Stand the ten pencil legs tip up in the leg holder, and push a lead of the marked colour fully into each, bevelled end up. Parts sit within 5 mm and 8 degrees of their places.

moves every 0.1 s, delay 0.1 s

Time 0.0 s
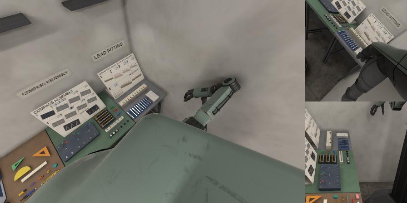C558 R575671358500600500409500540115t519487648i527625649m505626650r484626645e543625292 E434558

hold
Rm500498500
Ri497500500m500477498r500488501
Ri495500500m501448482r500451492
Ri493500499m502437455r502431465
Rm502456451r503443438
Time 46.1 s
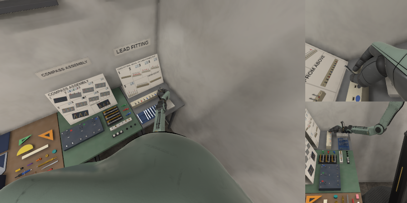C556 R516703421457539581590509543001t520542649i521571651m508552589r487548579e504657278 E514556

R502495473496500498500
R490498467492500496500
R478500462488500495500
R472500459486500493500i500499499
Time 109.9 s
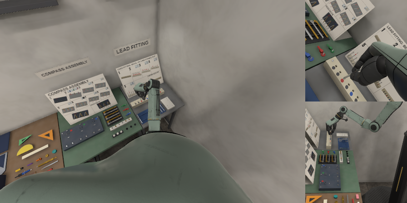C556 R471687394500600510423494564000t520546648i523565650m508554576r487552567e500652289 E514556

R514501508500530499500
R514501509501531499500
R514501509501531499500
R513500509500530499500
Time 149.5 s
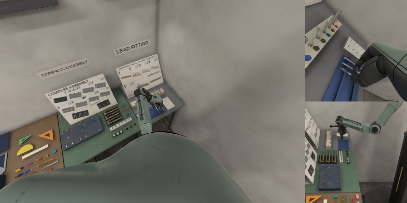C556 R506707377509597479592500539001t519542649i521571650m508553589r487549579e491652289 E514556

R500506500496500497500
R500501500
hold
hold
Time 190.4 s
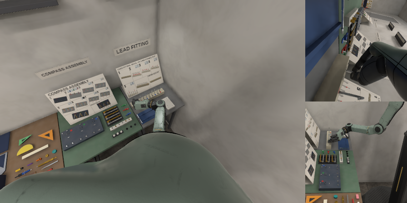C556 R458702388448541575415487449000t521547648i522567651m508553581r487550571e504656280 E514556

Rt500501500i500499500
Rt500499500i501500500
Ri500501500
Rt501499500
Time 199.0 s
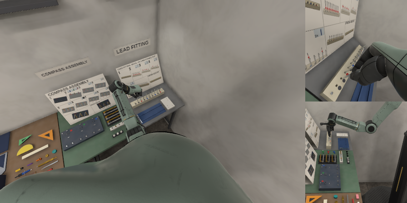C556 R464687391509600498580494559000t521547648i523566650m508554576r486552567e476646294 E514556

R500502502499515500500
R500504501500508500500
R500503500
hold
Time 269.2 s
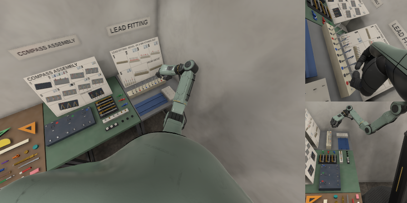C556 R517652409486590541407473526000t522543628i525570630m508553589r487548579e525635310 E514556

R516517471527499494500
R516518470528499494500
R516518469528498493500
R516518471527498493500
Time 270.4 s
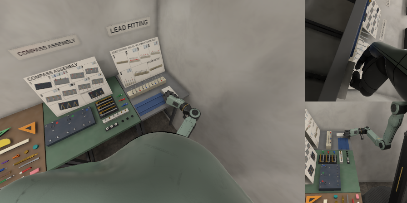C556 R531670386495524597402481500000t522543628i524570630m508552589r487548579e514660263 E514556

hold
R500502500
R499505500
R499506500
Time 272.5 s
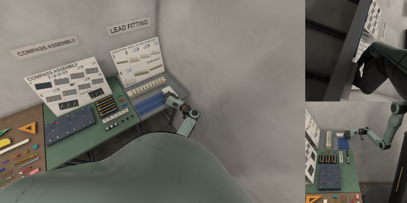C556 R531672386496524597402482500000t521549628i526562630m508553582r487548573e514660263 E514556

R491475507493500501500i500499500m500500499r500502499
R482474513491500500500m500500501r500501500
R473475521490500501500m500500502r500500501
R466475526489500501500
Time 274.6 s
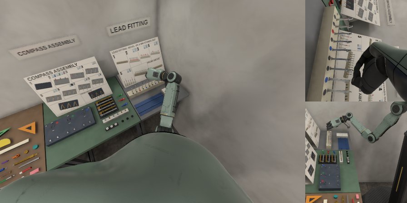C556 R496651416494564577402481509000t521549629i525562630m508553581r487550572e512648295 E514556

R500501500
R500501501
hold
R500500499501500500500
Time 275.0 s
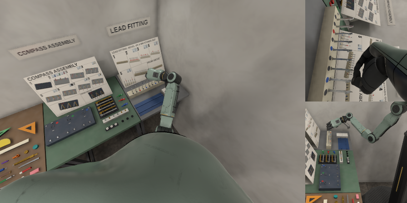C556 R496651416494564577402481509000t521549629i525562630m508553581r487550572e512648295 E514556

R500500497508500501500
R500501495516501502500
R500501495519501502500m500500501r500500501
R500500496520501501500i500498499r500501500
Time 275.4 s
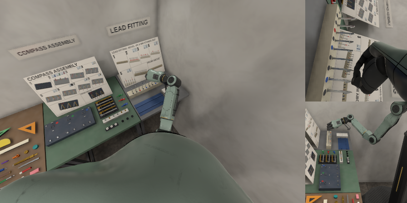C556 R495651416494554584403479507000t521549629i525562630m508553581r487550572e511651290 E514556

R500501497520501501500t501503498m500500499r500501499
R501502497520500502500m500501498r500501498
R501502496520500502500i500497498
R500502496518501501500
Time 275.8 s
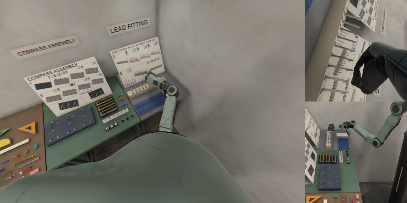C556 R496650415493528596403475500000t521549629i525562630m508553580r487551571e509656280 E514556

R500502498511501501500r500499500
R500502500
R500502500501500500500
hold
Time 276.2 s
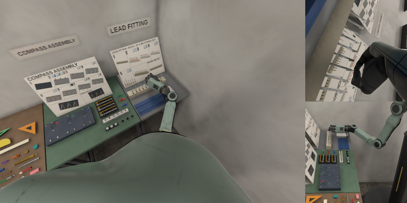C556 R496650414494511599404474497000t521549628i525562630m508554580r487550571e509657276 E514556

R500501500
Rm500500499r500501499
Rt501502499i500499499
R500499500m500499501r500500501
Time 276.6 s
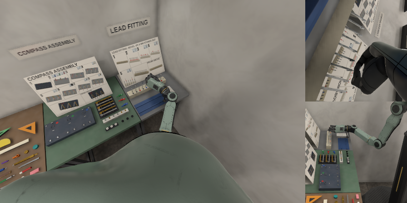C556 R496650414494510599403474497000t521549628i525562630m508554579r487550570e508657276 E514556

R499499500m500499502r500499502
R498499499i500498500
hold
hold
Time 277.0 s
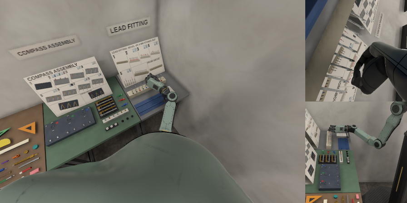C556 R495650414494510599403474497000t521549628i525562630m508553581r487550572e508657276 E514556

hold
hold
R500497500499500500500
R499493500497500500500
R499493502492500499500
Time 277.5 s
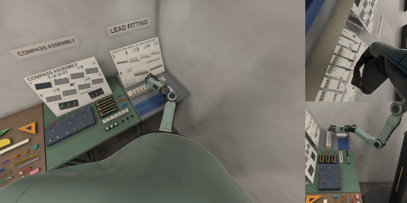C556 R495649413494512599403474497000t521549629i525562630m508553581r487550572e508657276 E514556

R499496504485499499500
R500497505480499499500m500500501r500500501
R500498505477499498500
R500497505476499498500t501503498i500498499r499500500
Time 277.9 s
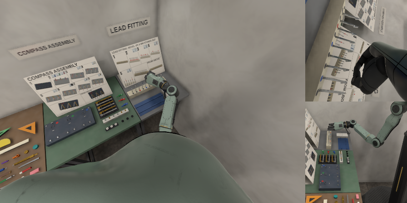C556 R495649415493535594403476502000t521549629i525562630m508552581r487550572e509655281 E514556

R501497506476500498500t501504498m500501499r500500498
R501499505481500498500m500501498r500501498
R500502502489500499500i500497498
R499503500494499500500
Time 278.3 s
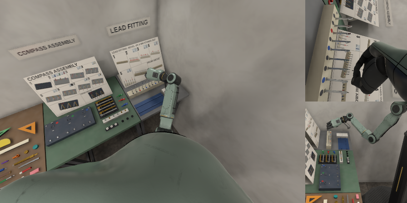C556 R495649416494561579402480508000t522549629i525562630m508553580r486550571e511649293 E514556

R500501500t501503499i500498499
Rm500499501r500499501
hold
Rm500500501r500499501
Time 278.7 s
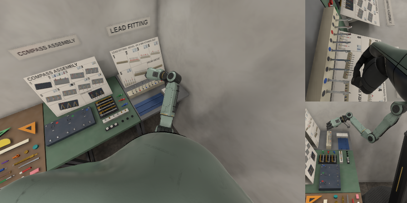C556 R495650416494564577402481508000t522549629i525562630m509553580r486550571e512648296 E514556

R499501499m500500501r500500501
R499502498
R500503498
hold
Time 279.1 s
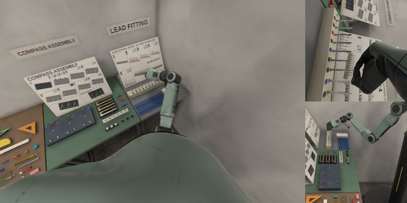C556 R495651416494564577402481508000t522549629i525562630m509553581r486550572e512648295 E514556

R500502500
hold
hold
hold
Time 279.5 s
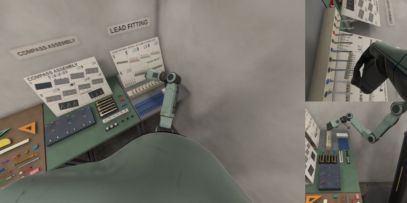C556 R495652416494564577402481508000t522549629i525562630m509553581r486550572e512649295 E514556

R501500498505501501500
R501500497512501503500
R501501496517501504500
R501501496519501504500
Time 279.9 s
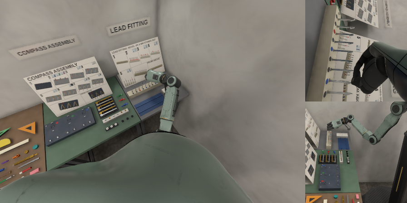C556 R495651415493554584403477506000t522549629i525562630m509553581r486550572e511651291 E514556

R501501497520501504500t501503498
R501502497520500504500t501504498i501497499m500500499r500500499
R501503497520500504500m500501498r500501498
R501503497520501505500
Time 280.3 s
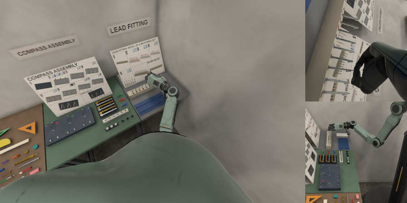C556 R495650414491528596405470499000t522549629i526562630m509553581r486550572e510655281 E514556

R501502498515501504500i500497498
R501502499507501501500
hold
hold
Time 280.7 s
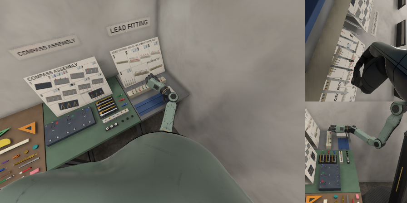C556 R495651414491510599406467495000t522549629i525562630m509554579r486551570e509657277 E514556

Rt501503498i500498499m500499501r500499501
hold
Rm500500502r500499502
hold
R499499499
R498499499
R498500499
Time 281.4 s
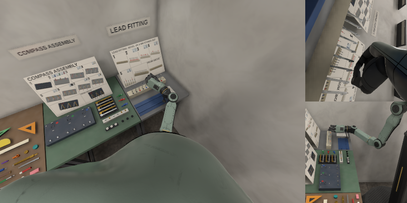C556 R495650413491510599406467495000t522549629i525562630m509553581r486550572e509657276 E514556

hold
hold
hold
R500497500498500500500
R500494501496500499500
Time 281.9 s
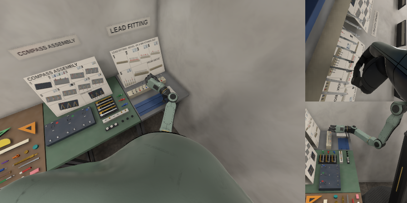C556 R495650413491510599406467495000t522549629i525562630m509553581r486550572e509657276 E514556

R499494502489499497500
R498497504482499495500
R499497505478499493500
R499499505476499493500t501504498i501497499
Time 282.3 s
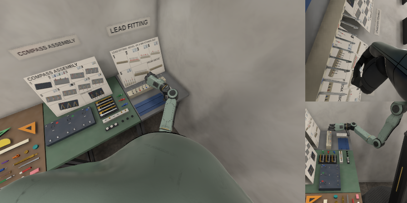C556 R494649414491526596404471499000t522549629i525562630m509553581r486550572e509656280 E514556

R500499505480500494500m500500499r500501499
R501500503487501496500i501497498m500500498r500501498
R500501501494500499500
R500500500498500500500t501503498i500498499
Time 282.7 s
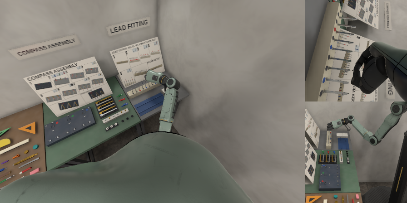C556 R495650415495553585402480506000t522549629i526561630m509553580r486550571e511652289 E514556

hold
Rm500500501r500499501
R499500499m500500502r500499502
R499500495
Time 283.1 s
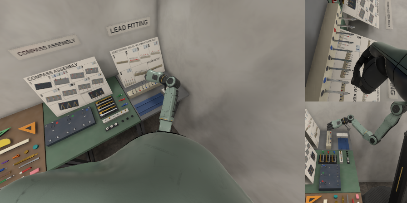C556 R495650415495554584402480507000t522549629i526561630m509553580r486550571e511651290 E514556

R498499490
R498498487
R497498487
R498500491
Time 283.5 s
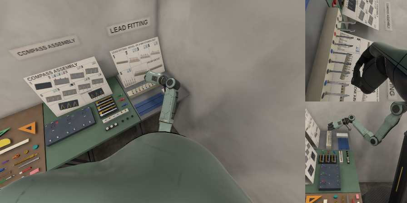C556 R494650412495554584402480506000t522549629i526561630m509553581r486550572e510653287 E514556

hold
hold
hold
hold
R501499507496500500500
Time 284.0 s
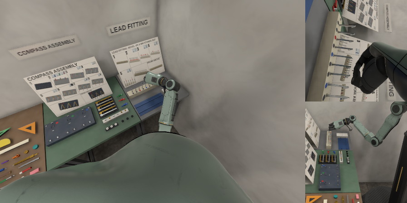C556 R493650409495554584402480506000t522549629i526561630m509553581r486550572e510654285 E514556

R502499514492500500500
R503501516492499501500
R503503514493500501500
R502501507496500500500
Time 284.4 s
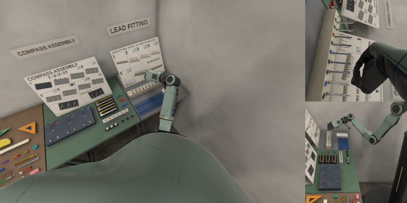C556 R494650414494561579402480508000t522549629i526561630m509553581r486550572e511650292 E514556

hold
R500499500
hold
hold
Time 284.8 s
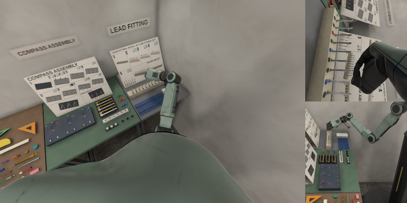C556 R495651416494564577402481508000t522549629i526561630m509553581r486550572e512648295 E514556

R500502499
R500503498
hold
R500501500
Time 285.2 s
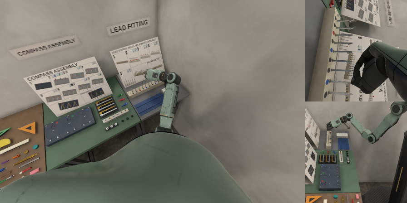C556 R495652415494564577402481508000t522549629i526561630m509553581r486550572e512649295 E514556

hold
R500501500
hold
R501501499501500500500
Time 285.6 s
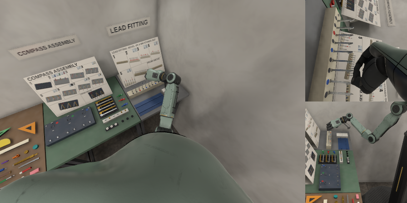C556 R495652415494564577402481508000t522549629i526561630m509553581r486550572e511649294 E514556

R501501498508501502500
R501501497515501504500
R501501496518501504500t501504498
R501501496519501504500i500497499m500500499r500501499
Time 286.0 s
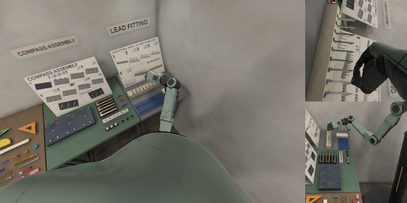C556 R495652415492552585403476506000t522549629i526561630m509553581r486550572e511652289 E514556

R501502497519501505500t501505498i500497498m500500498r500501498
R501502497519500505500
R501502497519500504500
R501503497518501504500
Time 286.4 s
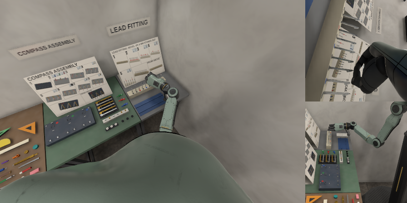C556 R495651414490525596405469498000t522550629i525562630m509553580r486551571e510656280 E514556

R501503498511501503500
R500502500504501501500
R500501501
R500501500t501503498i501497499
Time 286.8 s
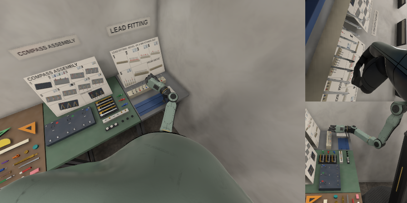C556 R495651414491512599406466495000t522550629i525562630m509553579r486551571e509657277 E514556

Rm499500501r500500501
hold
R500500500t501504498i500496498m500500499r500500499
Rt501503498i500498499m501500500r500500499
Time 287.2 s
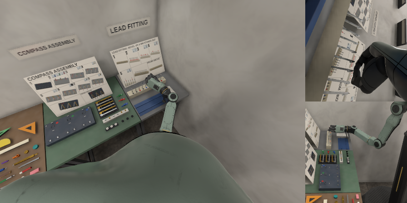C556 R495651414491512599406466495000t522550629i526562631m508553580r486551571e509657277 E514556

R501499501m500500501r500499501
R502499501
R502499501
Rm500500501r500500501
